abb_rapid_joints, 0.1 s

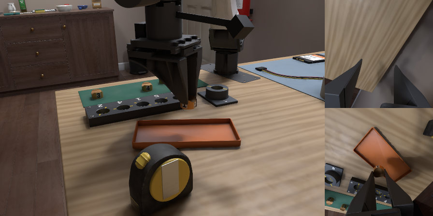R joints 30 21 92 67 90 95, 357 -79 868, 0 1 -100, 91 41 0, 25. L joints 0 25 77 79 89 3, 395 294 911, -1 -2 -100, -5 100 -2, 75. Camera 615 268 1035, -47 -79 -40, -85 53 -4
T_ROB_R: MoveAbsJ [29.7,20.8,92.0,67.1,89.7,95.5], vmax, fine, tool0;
T_ROB_R: g_MoveTo 25.0;
T_ROB_L: MoveAbsJ [0.1,24.8,76.6,79.4,89.1,3.1], vmax, fine, tool0;
T_ROB_L: g_MoveTo 75.0;

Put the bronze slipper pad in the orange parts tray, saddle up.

T_ROB_R: MoveAbsJ [30.1,25.2,88.7,66.5,89.7,95.8], vmax, fine, tool0;
T_ROB_R: g_MoveTo 22.9;
